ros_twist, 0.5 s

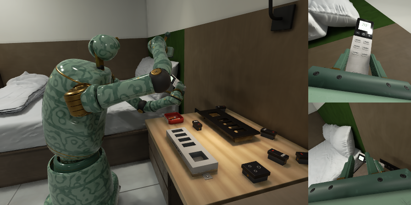R 581 180 651, 39 87 -31, 89 -44 -10, 29. L 662 266 439, 28 95 13, 42 -25 88, 51. Base. Camera 421 -906 718, 5 95 -31, 100 -7 -5

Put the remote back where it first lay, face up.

right_twist: {linear: {x: -0.028, y: -0.068, z: 0.142}, angular: {x: 0.62, y: 0.28, z: 0.45}}
right_gripper: {position: 0.045}
left_twist: {linear: {x: -0.037, y: 0.132, z: -0.218}, angular: {x: -0.61, y: 0.56, z: 0.07}}
left_gripper: {position: 0.041}
cmd_vel: {linear: {x: 0.000, y: 0.000}, angular: {z: 0.000}}
